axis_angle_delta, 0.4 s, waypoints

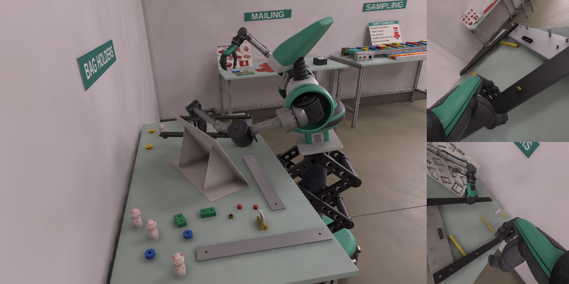R 430 -463 357, 0 1 -100, 82 57 1, 44, tips 15 17 124, 21 77 126, 4 76 125, -12 77 121, -28 79 109. L 565 -100 66, 1 0 -100, 2 100 0, 40, tips 15 -17 125, 21 -72 126, 4 -72 126, -12 -73 121, -28 -67 109. Base. Camera 276 1367 717, 14 -89 -43, -99 -13 -7

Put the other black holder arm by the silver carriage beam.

right position: -0.1 0.0 0.0; gripper: 4.4; thumb: 0.0 0.0 0.0; ring: 0.0 0.0 0.0; little: 0.0 0.0 0.0
left position: 0.0 -0.1 -0.8; rotation: -0.57 -0.81 0.14 0.1; gripper: 2.4; thumb: 0.1 -1.8 -0.3; index: 0.0 1.0 -0.2; middle: 0.0 0.5 -0.1; ring: 0.0 0.1 0.0; little: 0.0 0.0 0.0
base: 0.0 0.0 -0.1
